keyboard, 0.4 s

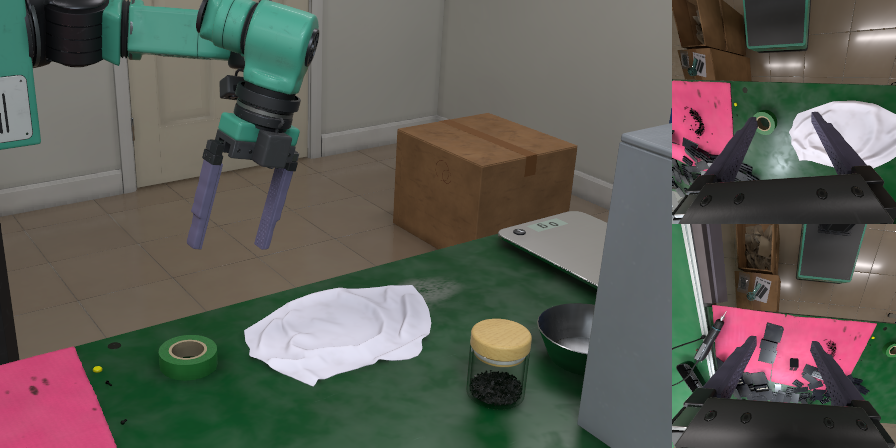R -579 256 677, 0 100 0, 85 0 53, 80. L -110 410 915, -26 96 -10, 76 26 60, 80. Camera 523, 1 39 92, 100 -2 0

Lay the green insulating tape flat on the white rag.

R> a1 L> a29 f22 s61 i4 e4 l9
